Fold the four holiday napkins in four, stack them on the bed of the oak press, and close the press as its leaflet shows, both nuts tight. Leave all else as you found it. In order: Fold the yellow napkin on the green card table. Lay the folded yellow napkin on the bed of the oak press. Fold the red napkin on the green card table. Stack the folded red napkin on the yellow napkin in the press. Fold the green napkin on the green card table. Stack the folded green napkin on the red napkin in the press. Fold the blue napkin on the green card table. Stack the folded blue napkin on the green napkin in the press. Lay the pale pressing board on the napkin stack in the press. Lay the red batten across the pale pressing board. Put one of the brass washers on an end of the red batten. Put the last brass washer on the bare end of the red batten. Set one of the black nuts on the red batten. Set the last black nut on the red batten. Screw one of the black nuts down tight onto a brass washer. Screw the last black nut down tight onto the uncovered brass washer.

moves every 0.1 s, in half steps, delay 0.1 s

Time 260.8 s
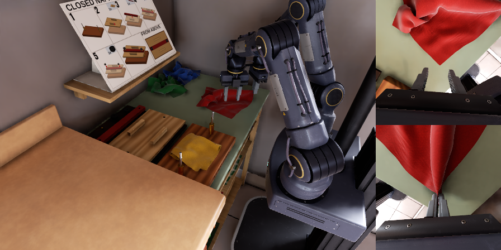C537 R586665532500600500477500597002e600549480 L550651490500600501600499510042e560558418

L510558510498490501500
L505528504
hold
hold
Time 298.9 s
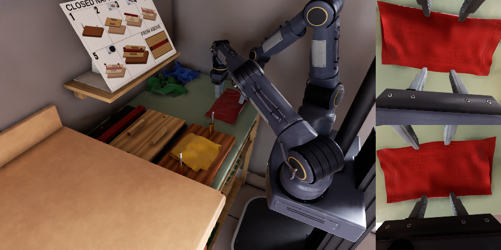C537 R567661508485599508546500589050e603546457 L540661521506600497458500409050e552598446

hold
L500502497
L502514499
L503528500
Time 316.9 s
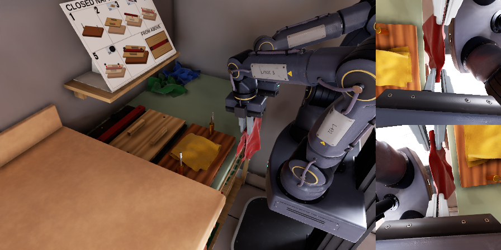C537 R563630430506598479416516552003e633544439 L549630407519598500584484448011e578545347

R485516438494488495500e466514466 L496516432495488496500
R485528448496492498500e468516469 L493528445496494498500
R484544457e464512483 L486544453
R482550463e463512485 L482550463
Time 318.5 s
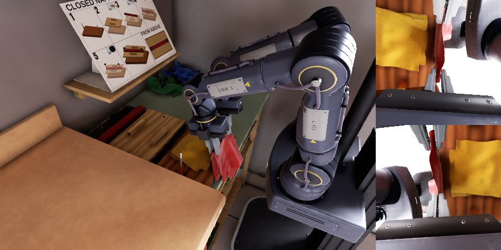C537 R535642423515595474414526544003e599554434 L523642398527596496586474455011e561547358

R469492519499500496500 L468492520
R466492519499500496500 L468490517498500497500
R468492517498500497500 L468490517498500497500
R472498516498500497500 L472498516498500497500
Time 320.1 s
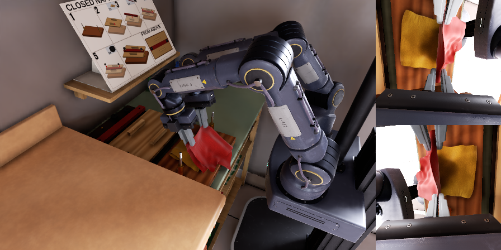C537 R517644433523592469417535543003e577566442 L504644408535593492583465457011e541555373

hold
L504498502
R502498503 L505498504
hold
hold
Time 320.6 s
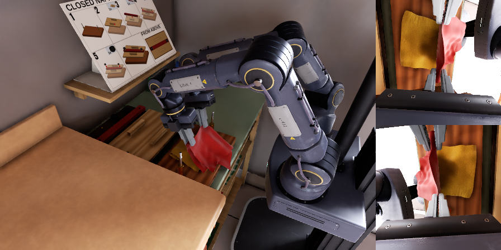C537 R516644433523592469417535543003e577566442 L504644409535593492583465457011e541555373

L501498502
hold
R507488499 L506488498
R514472495502500503500 L514472495501500504500
R519458492504500505500 L519458492502500506500
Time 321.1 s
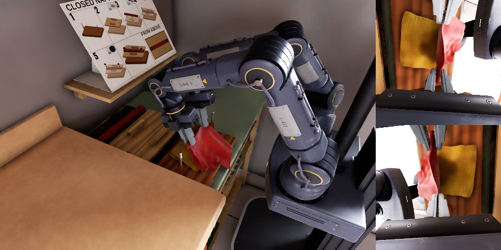C537 R517642433523592469417535543003e578566442 L504642409535593492583465457011e542555373

R521454491504500505500 L521454491502500506500
R519454492501500504500e529480492 L519454492502500503500
R519456492501498504500 L519456492502500503500
R530454490502498506500 L531454491502500506500
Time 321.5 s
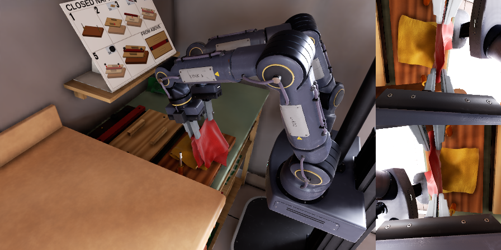C537 R521633431520594471416531544003e584561441 L508633407532595494584469456011e549551368

R547452486505500509500 L549452488505500509500
R562452485507500512500 L561452483506500511500
R565450483507500512500 L565450483507500512500
R563450484506500511500e586464497 L564452481505500514500
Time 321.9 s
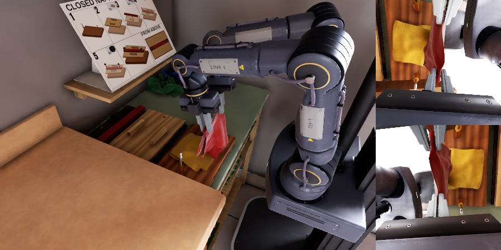C537 R531623428513596475414523545003e598553440 L518623404525597497586477455011e561547360

R563452484506500511500 L563452484504500512500
R566460500506500511500 L564460501505500509500
R566476530505500509500 L566476530503500508500
R568488556502500506500 L567488554502500506500
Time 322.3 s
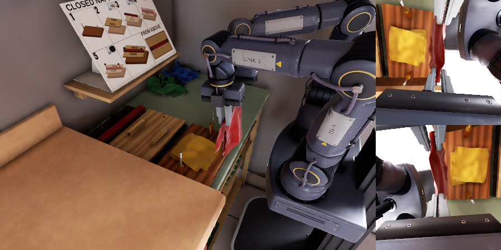C537 R543615426505598479412514546003e616546441 L531615402516599501588486455011e576545349

R569494563504498505500e574480554 L569492563504500505500
R567494560504498505500e574486556 L568492561504500505500
R568492559505500506500e576490572 L569494560505500506500
R567492560505500506500e574496589 L567494560505500506500
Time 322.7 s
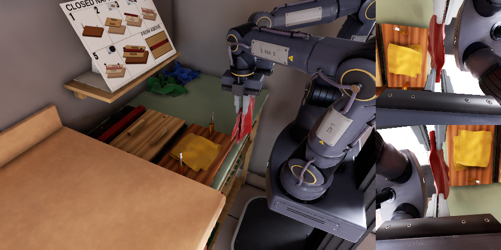C537 R558613439501598480412510546003e632541453 L545613415512599503589491454011e578546347

R568492561504500505500e574506615 L568492561504500505500
R558494556502500503500e555516630 L556494556502502503500
R543498545503502500500 L538498546
R528502536502504499500e495538653 L524500537501504502500
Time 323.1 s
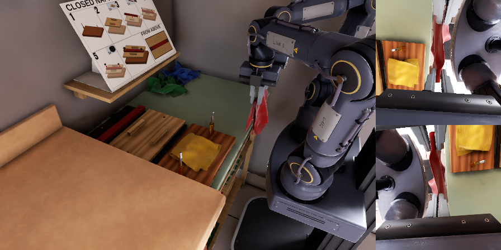C537 R570612451497598482411505546003e647542477 L558612427508600505588495454011e576545349

R523502533502504499500e478554661 L520500535
R526502540501504502500e488560631 L521502544501506502500
R537502555501508502500e517562601 L530502558501508502500
R547500567501508502500e541564582 L540502571501508502500
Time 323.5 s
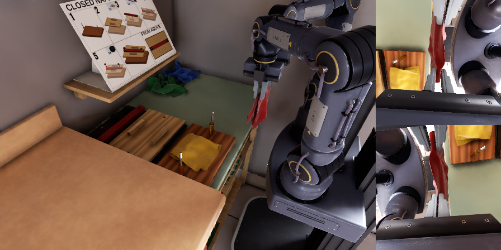C537 R575613459496599483413505549003e645552506 L562613436508600505587496451011e572544355

R549502573502508503500e548570574 L543504578501508502500
R548502572502508503500e547570564 L542504577502510503500
R550504570503510500500e549570553 L540502575504510502500
R551504572500510500500e551572544 L540502575503508500500
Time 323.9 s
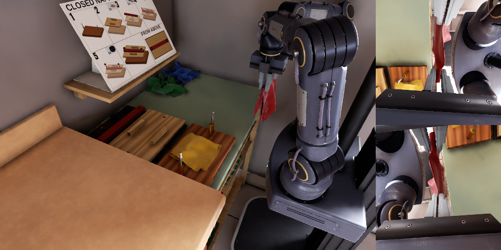C537 R584613473493599486416502555003e654567523 L570613451506600506583498445011e566544370

R509498508500498500500 L505498496498500501500 B500499500
L484498459
R509498505498500501500 L490496475500496500500 B500499500
R506498508
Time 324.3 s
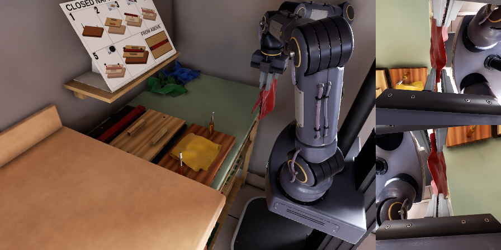C537 R585613473493599486416502555003e655569524 L570613451506600506583498445011e565544372

hold
R506500505500500500500
Re508484481
Re516476472
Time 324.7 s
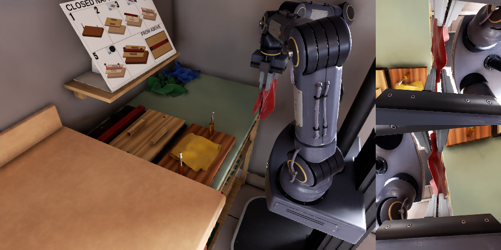C537 R585613474493599487416501554003e655569524 L570613452506600506583498445011e565544373

hold
R505500504e520470464
R505500504500500500500e498490491
hold
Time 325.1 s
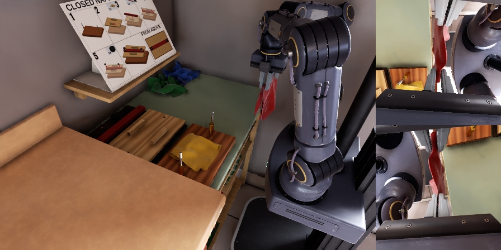C537 R585613474493599487416501554003e655569524 L570613452507600506583498445011e565544373

R505500504500500500500
hold
hold
hold
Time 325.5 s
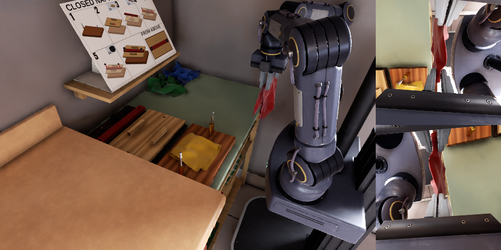C537 R585613474493599488416501554003e655569524 L570613452506600506583498445011e565544373

R505500504
hold
L505498504
hold
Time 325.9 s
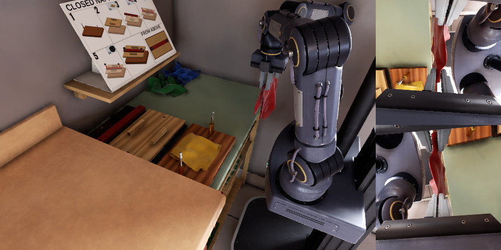C537 R585613474493599488416501554003e655569524 L570613452506600506583498445011e565544373

R502502503
hold
hold
R504500502
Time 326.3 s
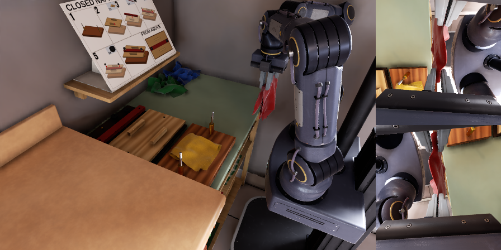C537 R585613474493599488416501554003e655568524 L570613452506600506583498445011e565544373

hold
hold
hold
hold
hold
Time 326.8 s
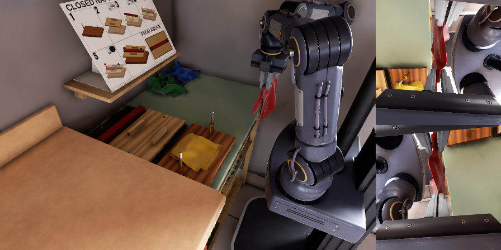C537 R585613474493599487416501554003e655568523 L570613452506600506583498445011e565544372

hold
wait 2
Re504494492
Re518482474
Re528472458
